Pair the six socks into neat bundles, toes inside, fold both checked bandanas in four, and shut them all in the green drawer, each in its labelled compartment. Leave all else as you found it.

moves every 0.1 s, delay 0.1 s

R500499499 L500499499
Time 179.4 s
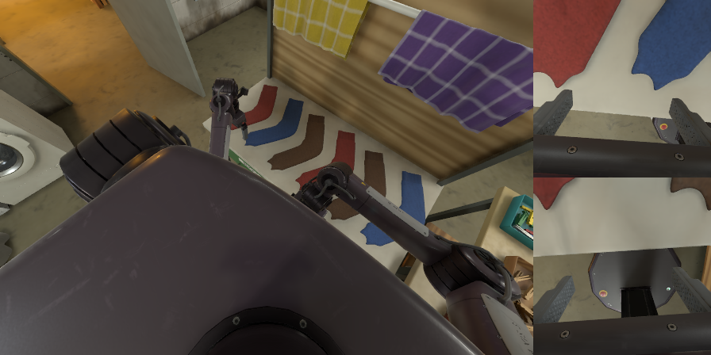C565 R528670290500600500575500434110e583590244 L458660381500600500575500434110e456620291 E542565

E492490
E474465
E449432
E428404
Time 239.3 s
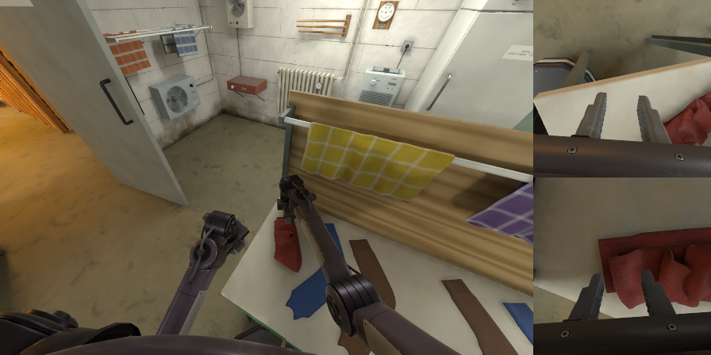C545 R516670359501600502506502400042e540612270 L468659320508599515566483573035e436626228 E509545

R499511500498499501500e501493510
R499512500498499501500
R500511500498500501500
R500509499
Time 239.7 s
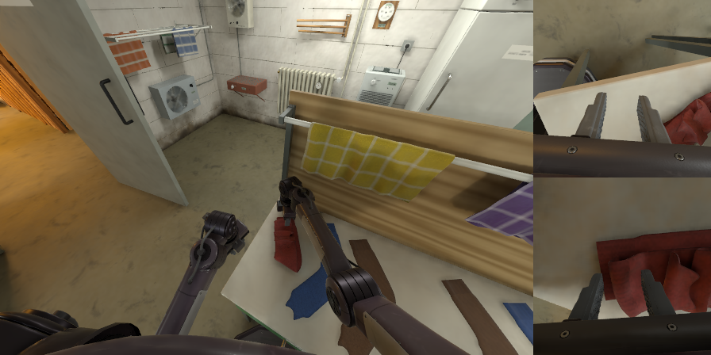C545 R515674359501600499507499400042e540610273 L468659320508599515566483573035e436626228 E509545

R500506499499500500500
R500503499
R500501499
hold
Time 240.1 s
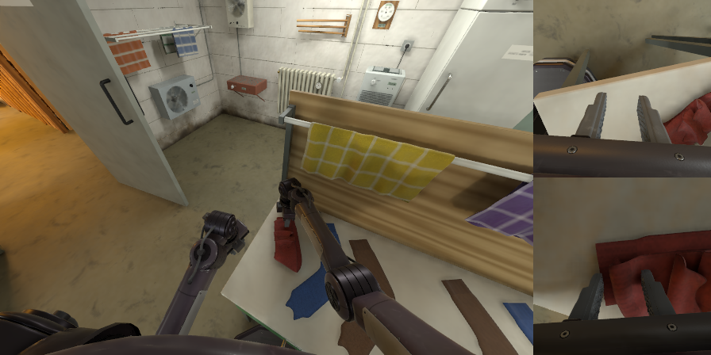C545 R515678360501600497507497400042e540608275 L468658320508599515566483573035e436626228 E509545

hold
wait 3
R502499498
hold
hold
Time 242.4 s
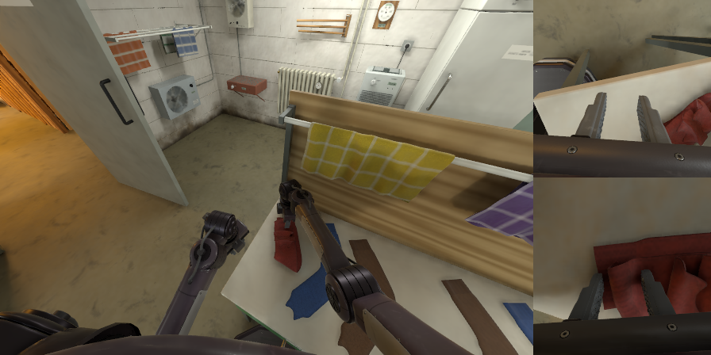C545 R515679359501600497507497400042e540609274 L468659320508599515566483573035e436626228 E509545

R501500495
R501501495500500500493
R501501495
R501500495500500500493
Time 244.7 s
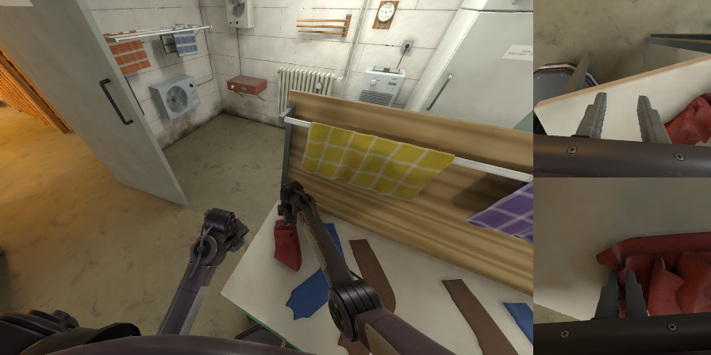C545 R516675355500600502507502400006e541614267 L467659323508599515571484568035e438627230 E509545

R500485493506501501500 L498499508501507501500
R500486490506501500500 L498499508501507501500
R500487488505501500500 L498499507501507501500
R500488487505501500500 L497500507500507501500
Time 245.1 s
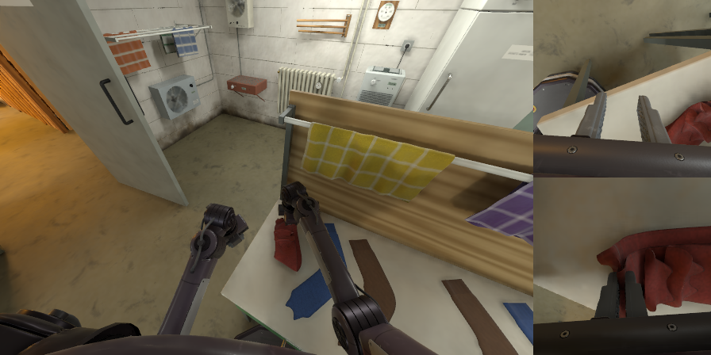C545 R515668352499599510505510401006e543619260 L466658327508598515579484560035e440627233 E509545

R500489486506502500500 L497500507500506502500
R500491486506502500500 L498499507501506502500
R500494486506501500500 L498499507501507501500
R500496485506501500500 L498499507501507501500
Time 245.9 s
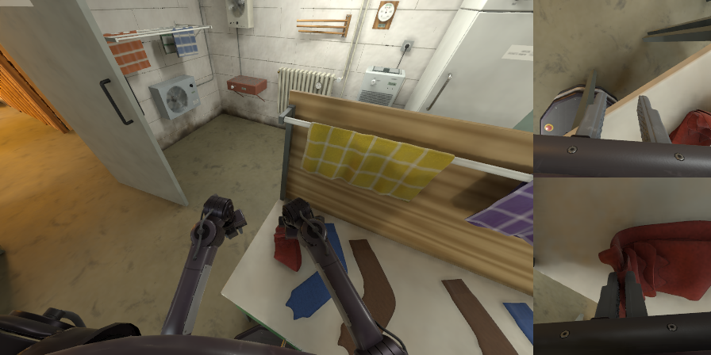C545 R515662340500596528501528404006e553625244 L463659334508599515590486542035e444627239 E509545

R500503484506502500500 L498499507501507501500
R500505485506502500500 L497500507501507501500
R500506485505502500500 L497499508501507501500
R500507485506503500500 L497499509500507501500
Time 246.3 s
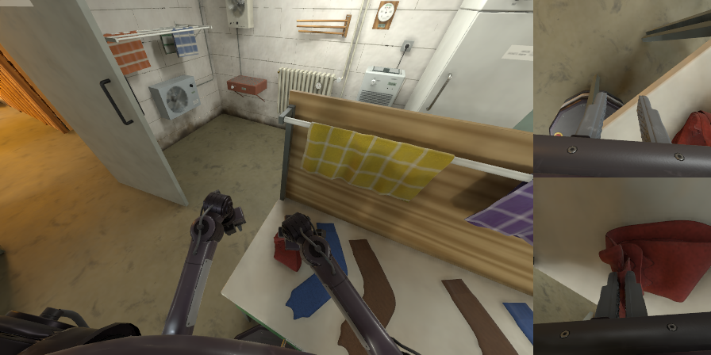C545 R515663334501594535499535406006e562626238 L463659337508598516593487534035e445627242 E509545

R499509486506503500500 L497499509500508502500
R500510488506502500500 L497499510501509502500
R500510489505502500500 L496500511501510501500
R499509490505502500500 L496499511501510501500
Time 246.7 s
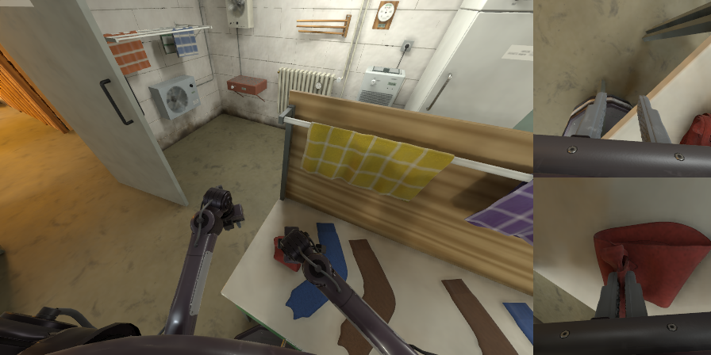C545 R515668328503590544495544410006e574623236 L461659342507599515597490521035e446627246 E509545

R499508492504501500500e517492508 L496499510501509502500
R500507494 L497500508501507501500
R501504496501500500500 L498500505501504501500
L499499502501502501500
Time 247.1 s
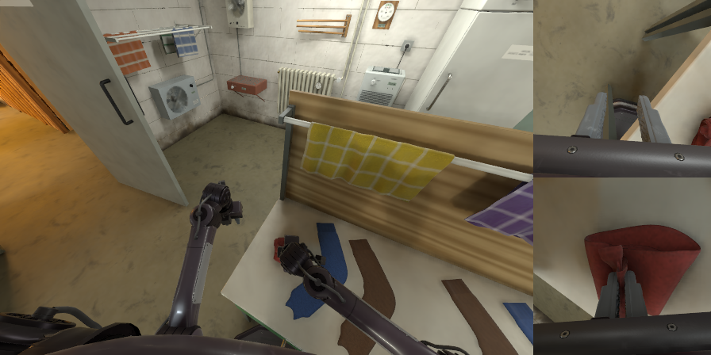C545 R515671325504587549493549413006e581620239 L459659346507599515599491508035e448627251 E509545

R500500499501501500500
hold
hold
hold
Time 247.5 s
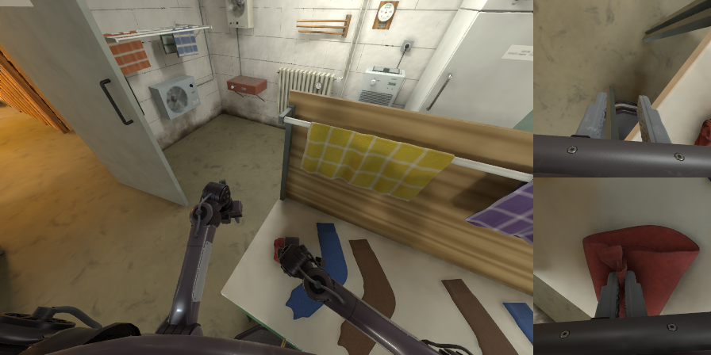C545 R515672324504587550493550414006e582619239 L459658347507598516600492506035e447627251 E509545

hold
R499499499
R498499499
hold
hold
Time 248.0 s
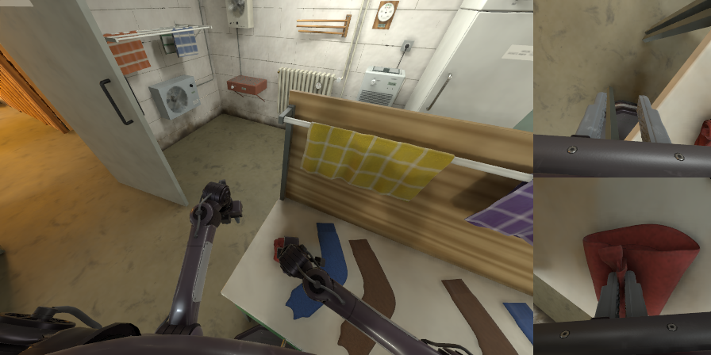C545 R514672324504587550493550414006e582619240 L459659347507598516600492506035e447627251 E509545

hold
R499500498
hold
R498500497
R498500497
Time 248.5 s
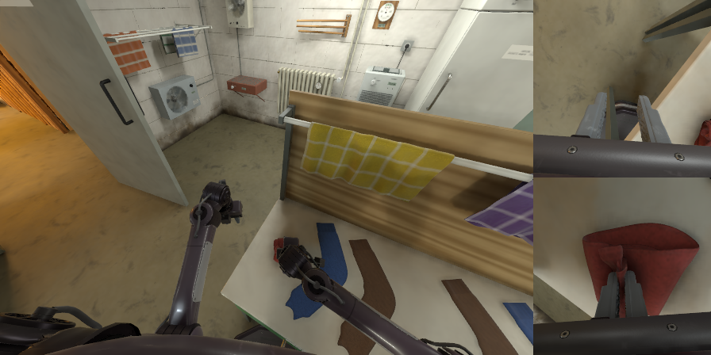C545 R514672324504587550493550414006e582619240 L459659347507598516600492506035e447627251 E509545

R497500497
R497500497
R498499497
R499499498
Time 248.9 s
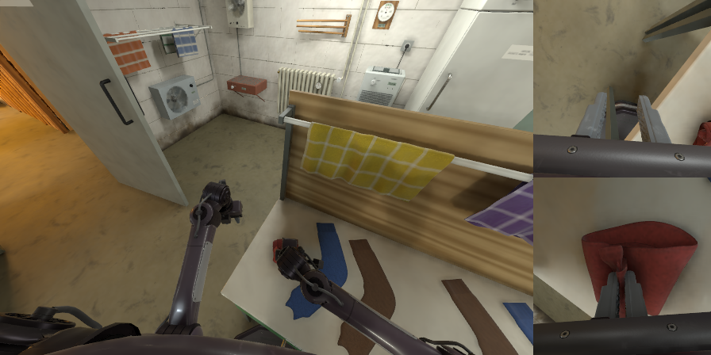C545 R513672323504587550493550414006e582619241 L459659347507598516600492506035e447627251 E509545

hold
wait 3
R499499498500500500528
R499498498
R499496498
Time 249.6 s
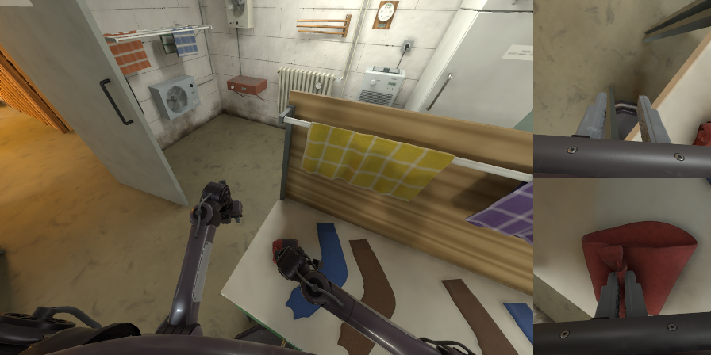C545 R513672322504587550493550414006e582619241 L459659347507598516600492506035e447627251 E509545

R500495498
R500496498
hold
hold
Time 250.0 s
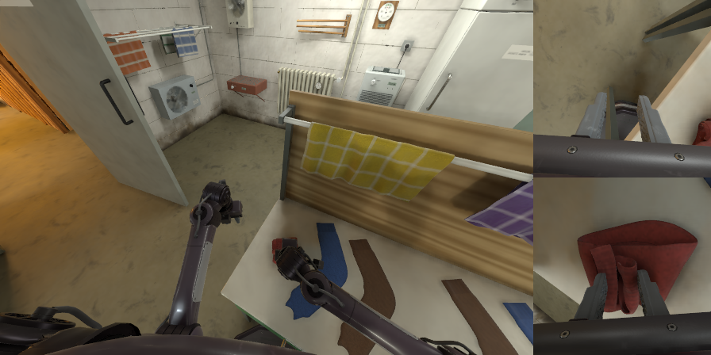C545 R513671322504587550493550414034e583619241 L459659347507598516600492506035e447627251 E509545

R500499499
hold
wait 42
Re493504494
Re487507490
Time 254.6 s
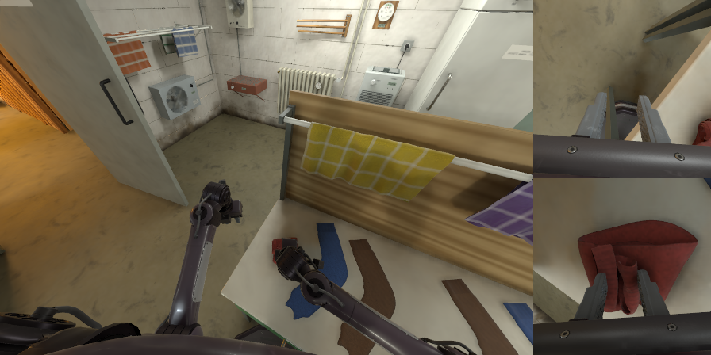C545 R513671322504587550493550414034e583619241 L459659347507598516600492506035e447627251 E509545

Re485508489
Re484508490
Re483508490
Re481508490
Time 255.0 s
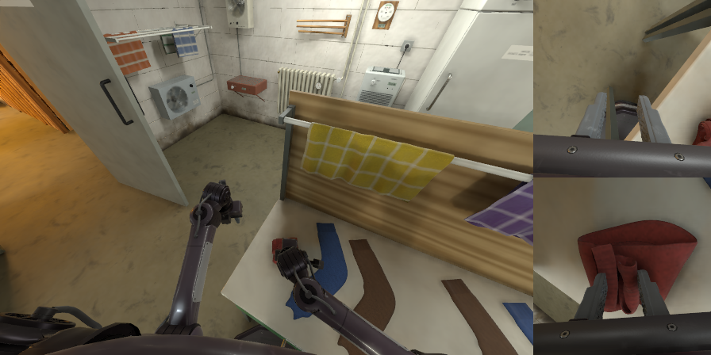C545 R513671322503587549493550413034e577622236 L459659347507598516600492506035e447627251 E509545

R500499499500500500516e481507490
R500497499e488504495
R500494499498500499500e495501502
R500491499496500500500e497500506
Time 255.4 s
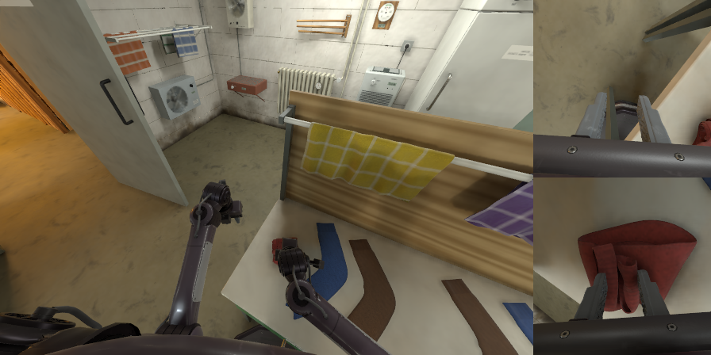C545 R513670322503587549493549413034e570625232 L459659347507598516600492506035e447627251 E509545

R500489499494499500500e495501506
R501490500492499500500
R501491502490500501500
R502495505488500501500
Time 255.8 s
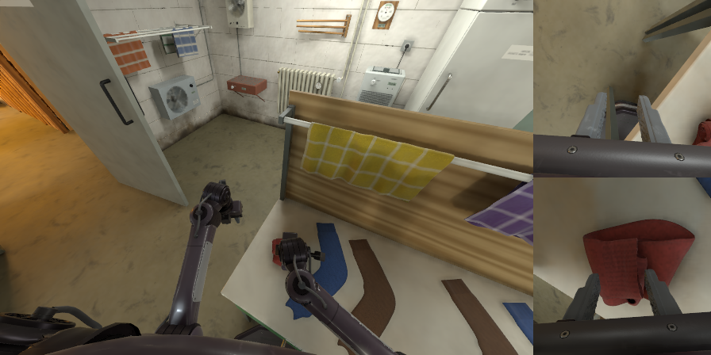C545 R513666322503592540494540408050e568625235 L459659347507598516600492506035e447627251 E509545

R503499507486499501500
R503501507485499501500
R503502507485499501500
R504503508485499501500
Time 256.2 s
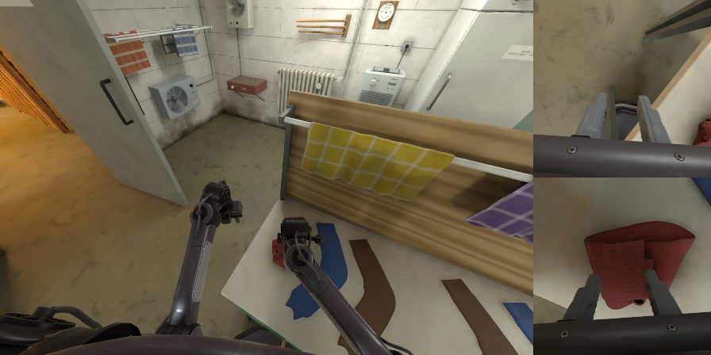C545 R514666326501598519494519402050e558626239 L459659347507598516600492506035e447627251 E509545

R504502508485499501500
R503503506486499501500
R502504504487499501500
R502506502489499501500
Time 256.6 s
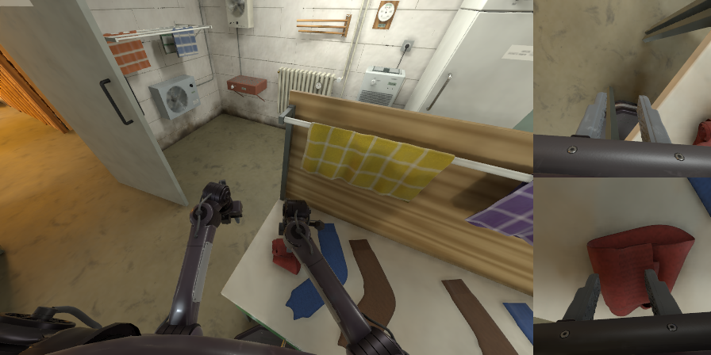C545 R515668329500600496496496400050e549624248 L459659347507598516600492506035e447627251 E509545

R502506501490500500500
R501507500492500500500
R500507499495500500500
R501505498497500500500
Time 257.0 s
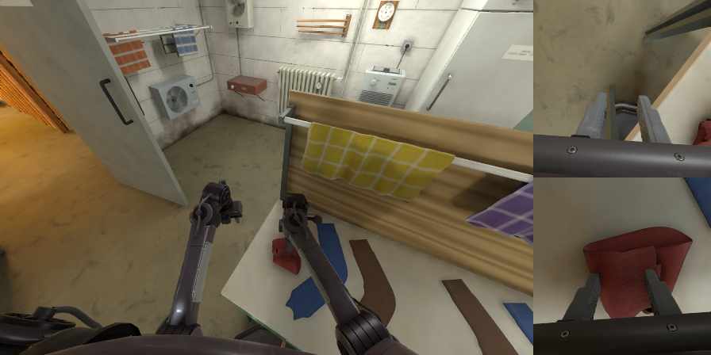C545 R516671330499598482496482402050e544622254 L459659347507598516600492506035e447627251 E509545

R501502498498500500500
hold
R500500499
hold
hold
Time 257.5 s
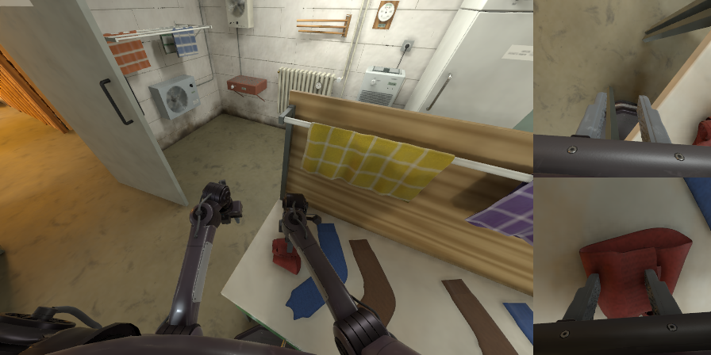C545 R516672329499598480496480402050e543621256 L459659347507598516600492506035e447627251 E509545

hold
hold
R501499499
R502499499
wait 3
R500500498
R500500496
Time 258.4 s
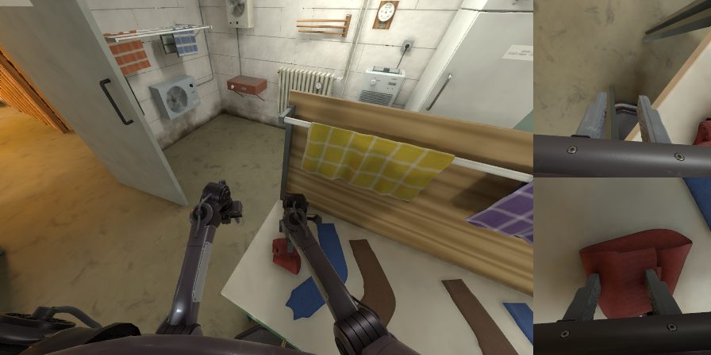C545 R516672329499598480496480402050e543621255 L459659347507598516600492506035e447627251 E509545

R500499492
R500499489
R500500487
R500499487
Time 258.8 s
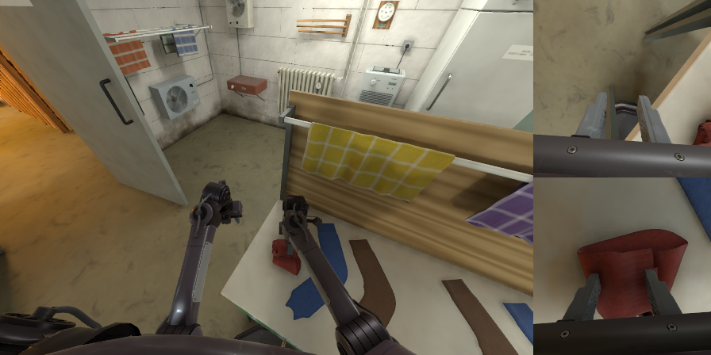C545 R516672327499598480496480402050e544622253 L459659347507598516600492506035e447627251 E509545

R499499486499500501500
R499500485
R500500485
R500499486
